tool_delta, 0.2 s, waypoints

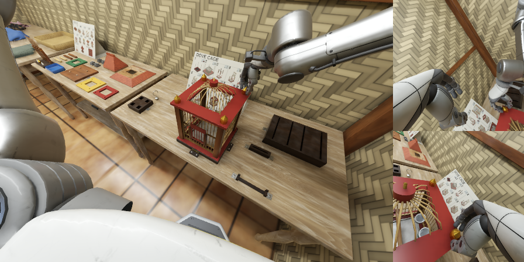R 202 300 475, 1 100 -1, -5 1 100, 28, tips 15 29 134, 26 73 135, 7 73 135, -11 46 61. L 38 2 519, 32 94 13, -87 34 -35, 42, tips 14 -22 134, 25 -80 135, 7 -80 135, -11 -80 131. Base. Camera 584, 0 77 64, 100 0 0

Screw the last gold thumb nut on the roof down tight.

R499501500499500433501t500500500i500501500m500501501r500497509 L499500500500500501501t500499500m500499500r500499500 B500500500
